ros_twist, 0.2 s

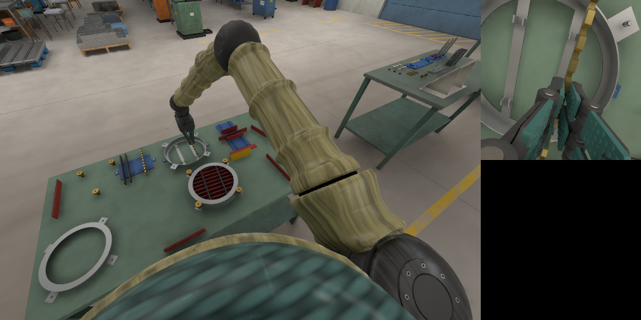R 914 -80 91, -1 0 -100, 7 -100 0, 6. Base. Camera 122 -32 776, 60 -27 -76, -41 -91 0

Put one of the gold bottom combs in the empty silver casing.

twist: {linear: {x: 0.032, y: 0.003, z: -0.091}, angular: {x: -0.01, y: 0.00, z: 0.08}}
gripper: {position: 0.000}
cmd_vel: {linear: {x: 0.000, y: 0.000}, angular: {z: 0.00}}
